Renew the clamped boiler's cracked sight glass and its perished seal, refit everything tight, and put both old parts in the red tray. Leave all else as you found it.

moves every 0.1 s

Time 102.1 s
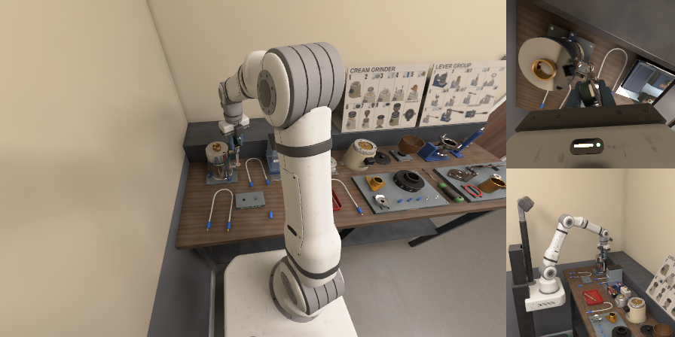C548 R482621391501600500584499555030e514524311

R500500500500502501500
hold
hold
R500500500500500500527
hold
hold
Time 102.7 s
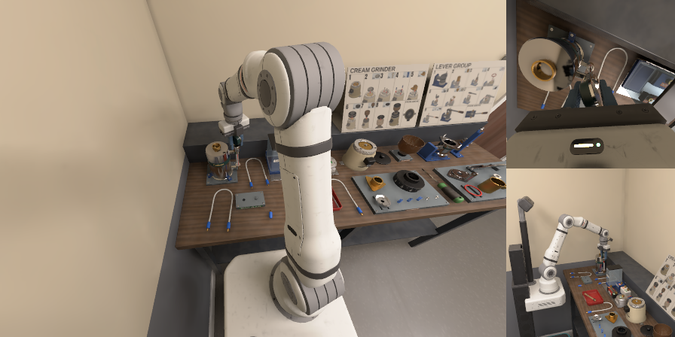C548 R482621391501600501584499554038e514524311

hold
hold
hold
R500500500500496500500
R500500500500478500500
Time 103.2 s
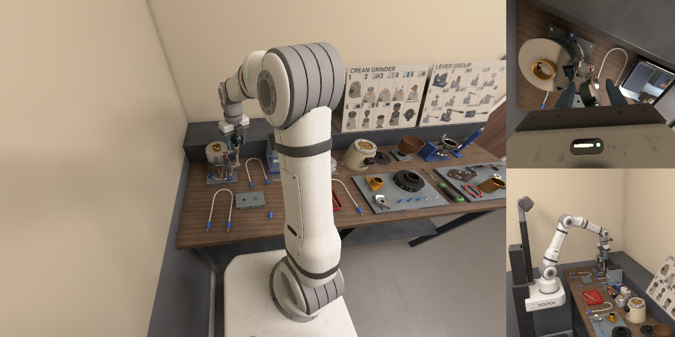C548 R482621391501600501583499556057e514524311

R500499500500460500500
R500499500500451500500
R500500500500449500500
R500500500501449499500
R500500500501449499500
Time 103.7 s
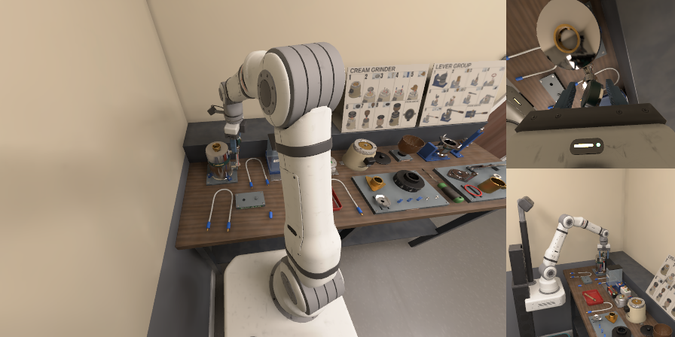C548 R482621391500600501511499599057e514524311

R500499499500449500500
R500500500500449500500
R500500500501449499500
R500500500501449499500
R500500500500450499500
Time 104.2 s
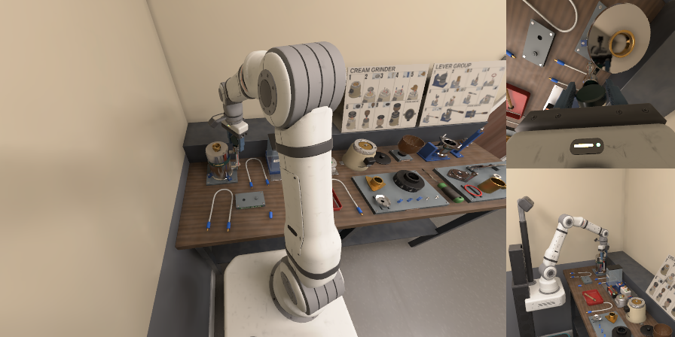C548 R481621391500600501425499566057e515524311

R500500500500450499500
R500500500500449500500
R500499499500449500500
R501499500501449499500
R500500500501452499500
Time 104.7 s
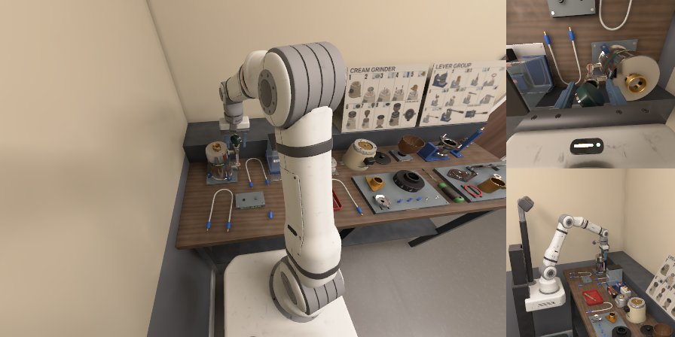C548 R482621391500600501403500477057e515524311

R500500500500470500500
R500500500
R500500500500499500500
R500500499500500499460
R500500500500500500460
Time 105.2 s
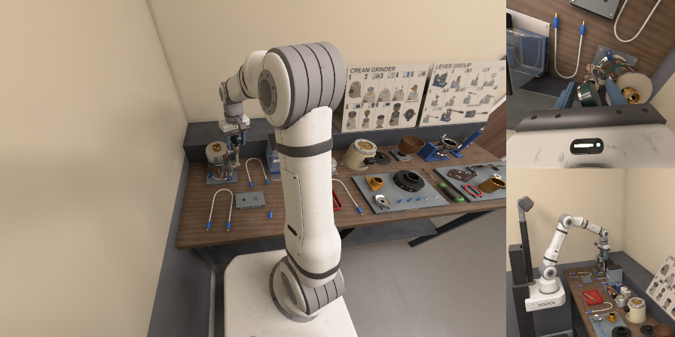C548 R482621391500600500412500452057e514524311

R500500500500500500460
R500499500500500500460
R500499500500500500460
hold
hold
hold
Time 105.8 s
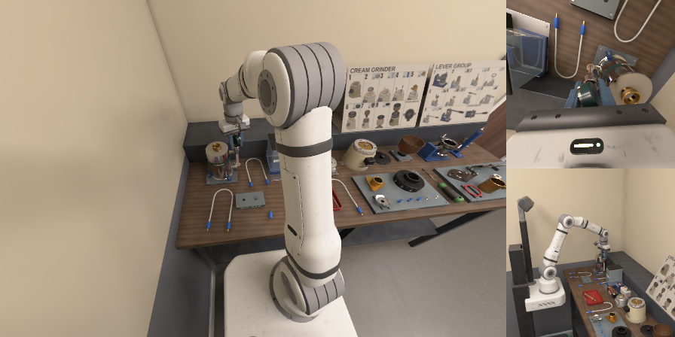C548 R482621391500600500412500452031e514524311

R500500500500520500500
R500500500500541501500
R500500500500548501500
R500500500500548501500
R501500500500548501500
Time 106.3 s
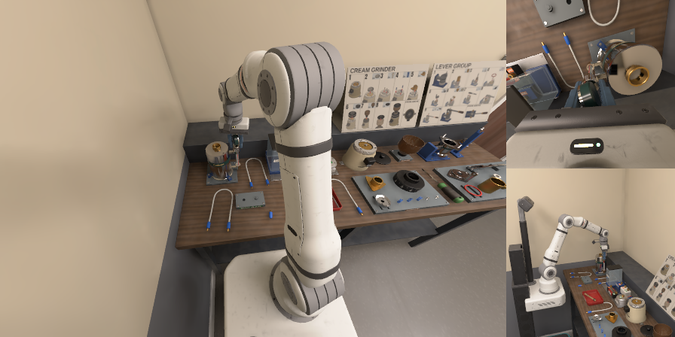C548 R481621391501600501401501515031e514524311

R501500500500548502500
R501500500500548502500
R501500500500548501500
R501500500500548501500
R501500500500548501500
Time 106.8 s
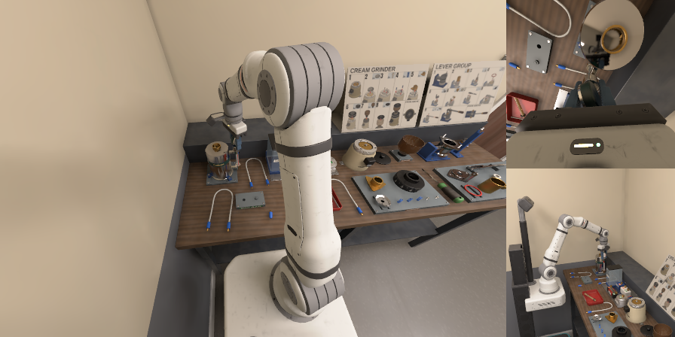C548 R481621391500600501451500587031e514524311

R501500500500549501500
R501500500500547501500
R501500499500541501500
R501500499500533500500
R501500499500525500500
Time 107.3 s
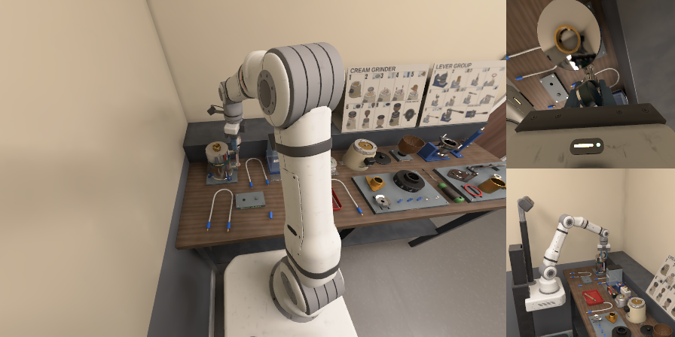C548 R481621391500600500524500597032e514524311

R501500499501519500500
R501500499500514500500
R501500499500511500500
R501500499500508500500
hold
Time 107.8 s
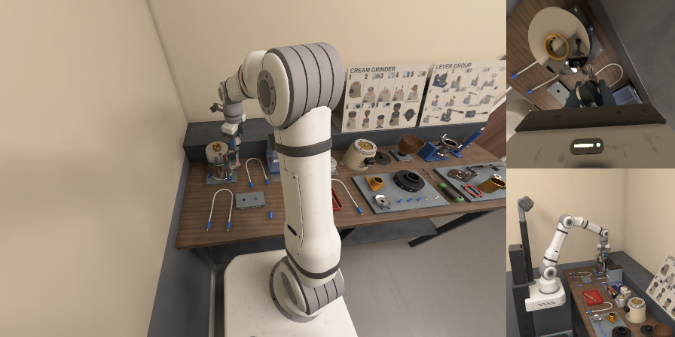C548 R481621391500600500542500591031e514525311

hold
R501500499500504500521
hold
hold
hold
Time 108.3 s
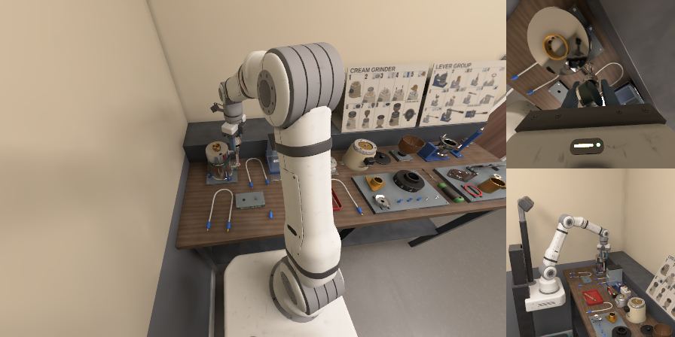C548 R482621391500600500544500590044e514525311

hold
hold
hold
hold
R500487500
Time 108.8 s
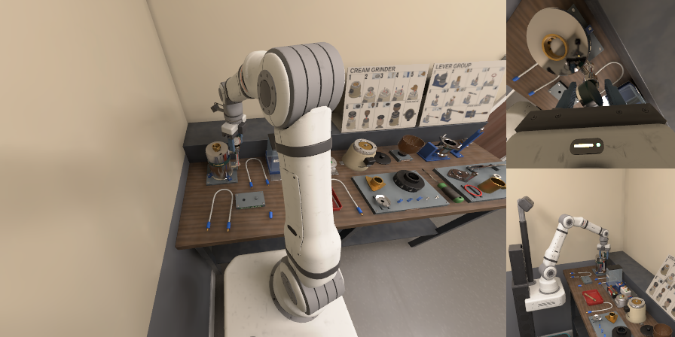C548 R482621391501600500545500589052e514524311

R500474500
R500464499
R501462498500500500516
R504462491
R508466481500500500534
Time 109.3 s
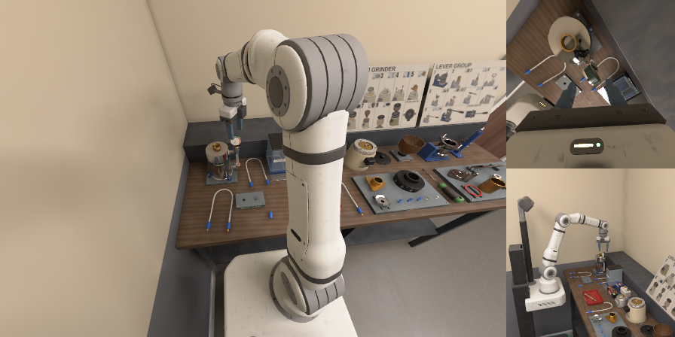C548 R483602388500600501545499589060e517521304

R513474469
R516484463500500500532
R515492465
R511496473500500500517
R506498483
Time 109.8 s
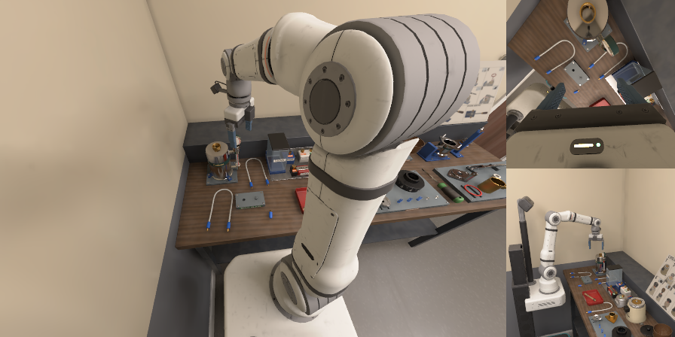C548 R489595372500600501545499589100e524515287

R504499490
hold
hold
hold
hold
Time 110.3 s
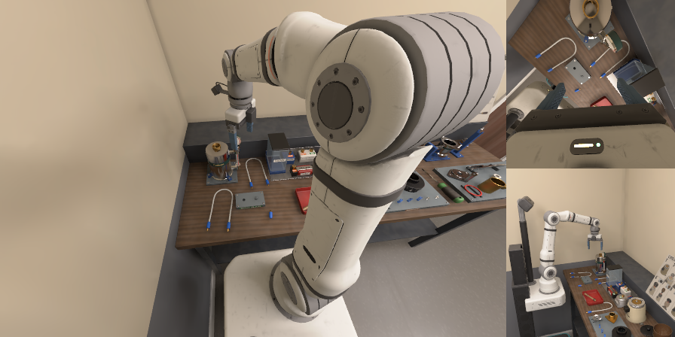C548 R490595370500600501545499589100e525515285

hold
hold
hold
hold
hold
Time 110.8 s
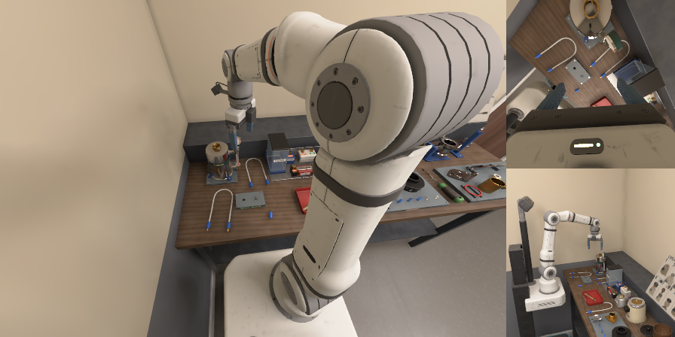C548 R490595370500600501545499589100e525515285

hold
hold
hold
hold
hold
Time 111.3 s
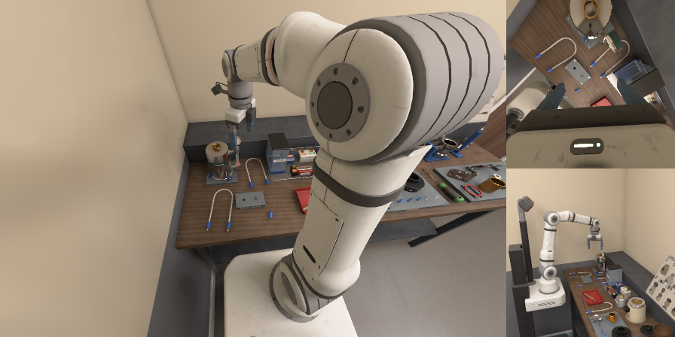C548 R490595370500600501545499589100e525515285

done
